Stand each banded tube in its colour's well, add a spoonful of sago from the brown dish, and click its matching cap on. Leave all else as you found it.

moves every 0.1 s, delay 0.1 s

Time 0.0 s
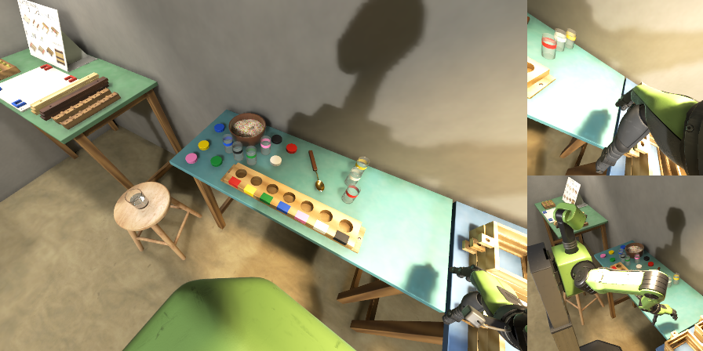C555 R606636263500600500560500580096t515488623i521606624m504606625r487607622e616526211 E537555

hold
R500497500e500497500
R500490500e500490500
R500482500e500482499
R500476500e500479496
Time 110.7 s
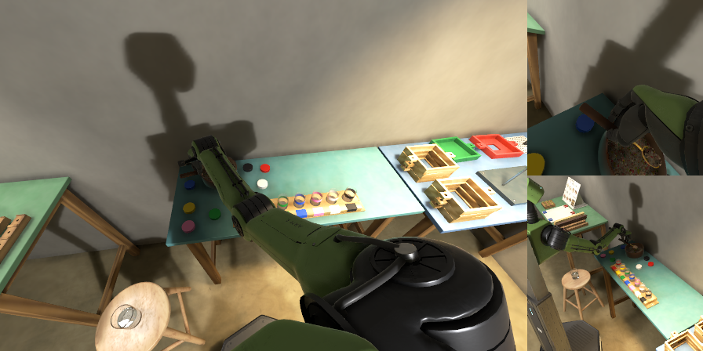C549 R433654389493600499445497584011t515533624i524559625m507558626r490537559e493608311 E470549

R500501499500499500500
hold
R500500499500500500500
R500499500
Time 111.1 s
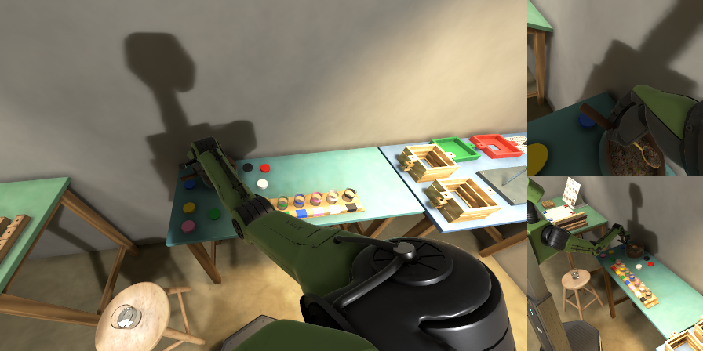C549 R433654389493600500444497583011t515533624i524559625m507558626r490537559e493609310 E470549

hold
hold
hold
hold
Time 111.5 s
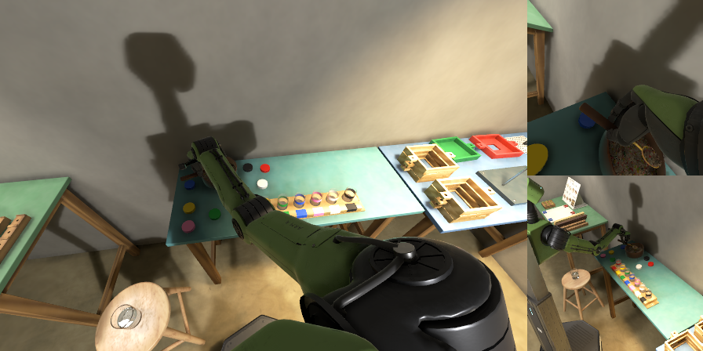C549 R433654389493600499444497583011t515533624i524559625m507558626r490537559e493609310 E470549

hold
R504492496
R508484490
R516483481
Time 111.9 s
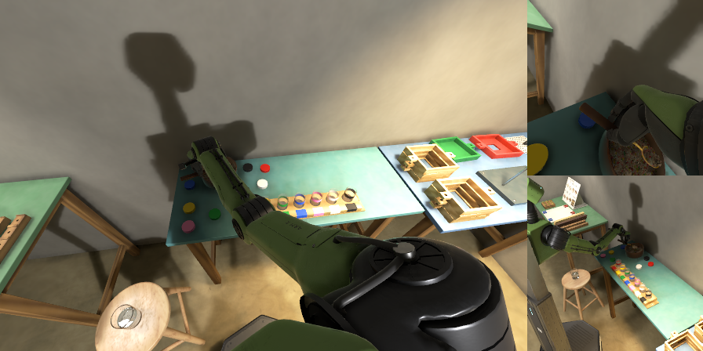C549 R433653388493600499444497583011t515533624i524559625m507558626r490537559e494609310 E470549

R523486474500501501500
R527491469499502501500
R528494468499502500500
R528496468499502500500
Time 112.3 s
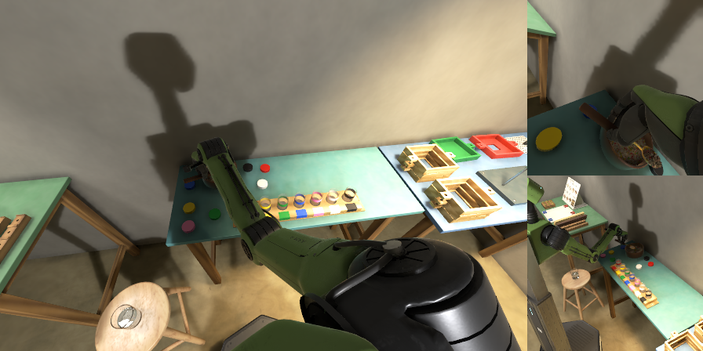C549 R442647379492600500445496584011t515533624i524559625m507558626r490537559e499620301 E470549

R528497469499503500500
R529499468499503500500
R529500468499503500500
R529500468499503500500
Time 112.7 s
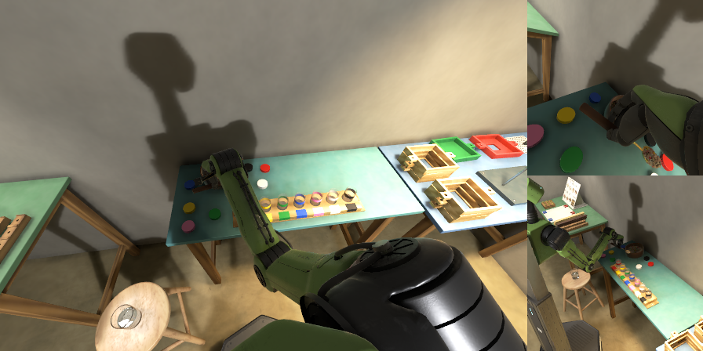C549 R454645365491600499448496586011t515533624i524559625m507558626r490537559e507629289 E470549

R529500469499504500500
R528500469499504501500
R527501471499504500500
R522503477499503500500
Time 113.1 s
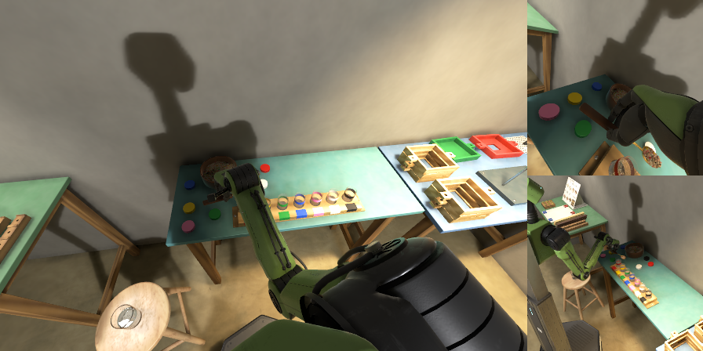C549 R466645352490599499453496588011t515533624i524559625m507558626r490537559e516635278 E470549

R515504485500502500500
R507503492
R503502497
hold
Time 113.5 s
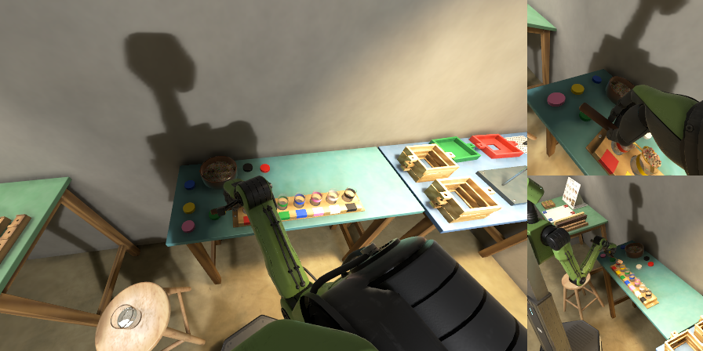C549 R473646345490599500456496590011t515533624i524559625m507558626r490537559e522638271 E470549

R500500500
hold
hold
R499498506499505503500
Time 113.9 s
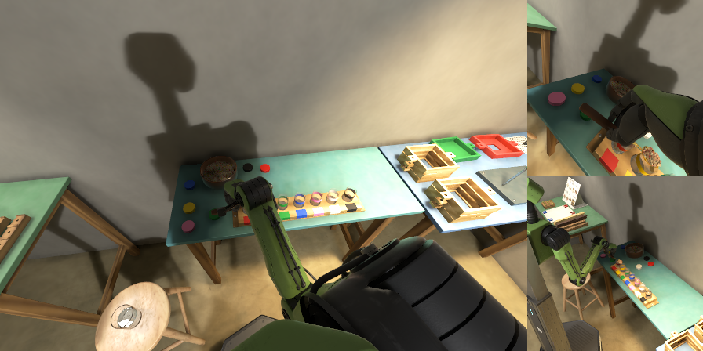C549 R473647344490599499456496590011t515533624i524559625m507558626r490537559e522638270 E470549

R499495511498510506500
R500494513497512507500
R500495513498512507500
R501495513498512507500
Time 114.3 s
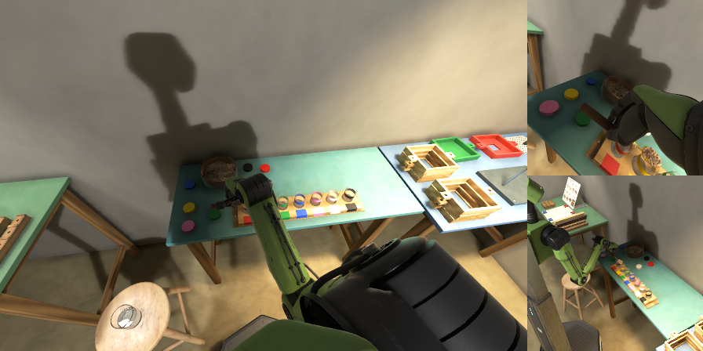C549 R472645348482598498469496595011t515533624i524559625m507558626r490537559e523637274 E470549

R502494513499512507500
R503494513499512508500
R504495513499512508500
R505494512500512508500
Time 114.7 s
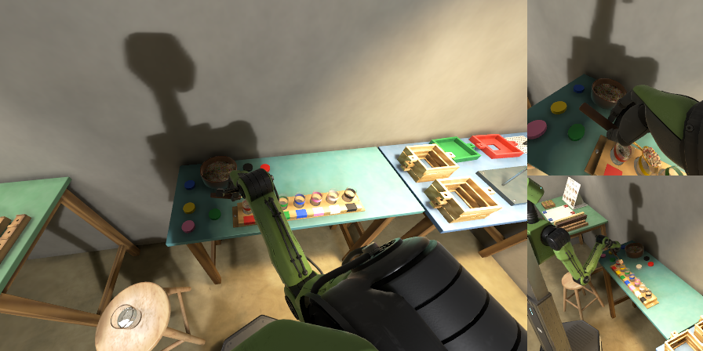C549 R472643353472596500484495599011t515533624i524559625m507558626r490537559e524637277 E470549

R507494511500512508500
R508494510501512509500
R508494510501512510500
R509493509502512511500
